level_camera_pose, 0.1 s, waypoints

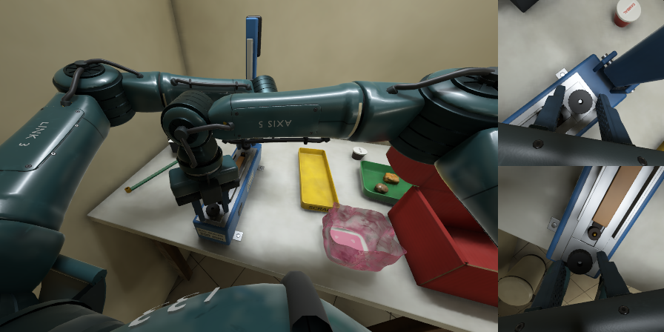R -77 305 213, 0 100 0, 91 0 42, 41. L -9 301 472, -20 88 43, 91 1 42, 41. Base. Head 14 40. Camera 403, 0 65 76, 100 0 0
R481576303500600500591500542041 L498575368480588543591501542041 B500500500 E500500

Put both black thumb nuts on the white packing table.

R480576303500600500589500455041 L498576368521589541589500455041 E500499
